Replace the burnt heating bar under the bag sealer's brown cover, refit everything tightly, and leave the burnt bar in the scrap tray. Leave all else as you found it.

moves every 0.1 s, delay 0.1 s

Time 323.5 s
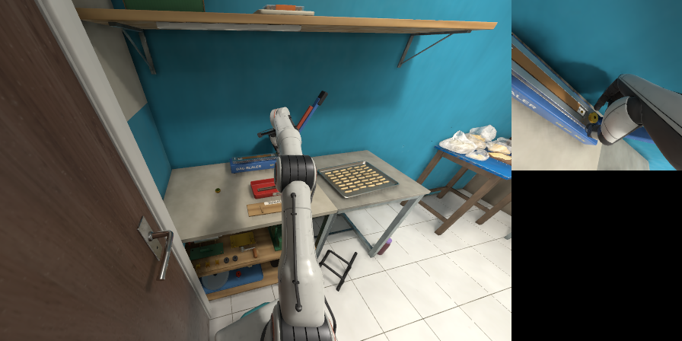C536 R532627480527596505480500598023t522535676i521597678m509562601r486557588l469555580e522566342

Rr500500503l501501502
Rm500500502r500500503
R494500491m500500502r500500503l500501502
R488501483m500500502
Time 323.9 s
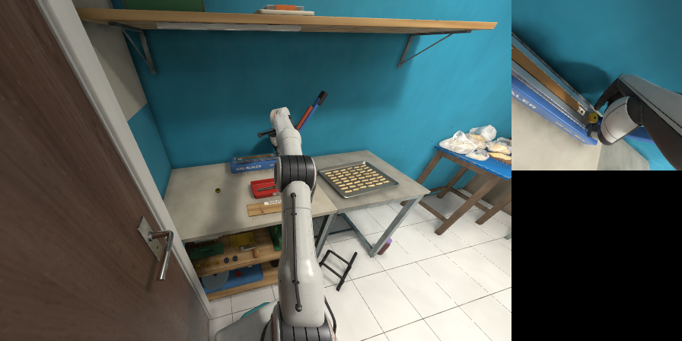C536 R531627480527596505480500598023t522535676i522598678m509562603r486557593l470555584e522566342

R502499488
R525498500m500500501
R526500514
R510500523
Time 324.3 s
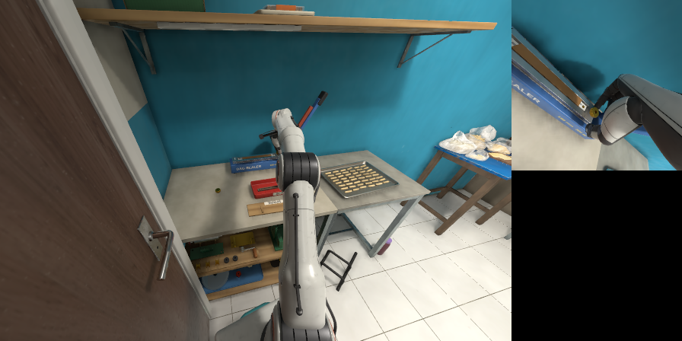C536 R535627478528596506480500598024t522535676i522600678m509562605r486557594l470555585e522561339

R492500524
R477499510
R468499495t500502500
R476497480t505507500
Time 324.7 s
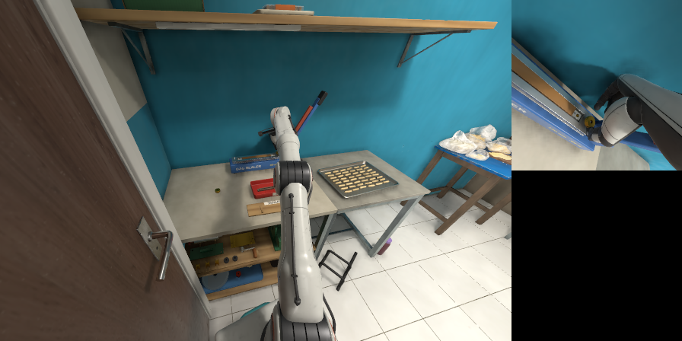C536 R531627485527596505480501598031t516527677i522598678m509562605r486557594l470555585e522574347

R495498471t505510499
R518498478t501503500
R532499494t499500500
R527500512t499499500
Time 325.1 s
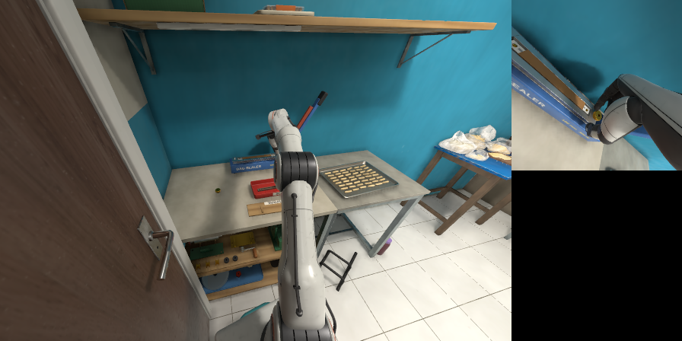C536 R531627477528596506480499598023t522537676i522600678m509562605r486557594l470555585e521561338

R511500522
R494500525
R478499512
R468498496
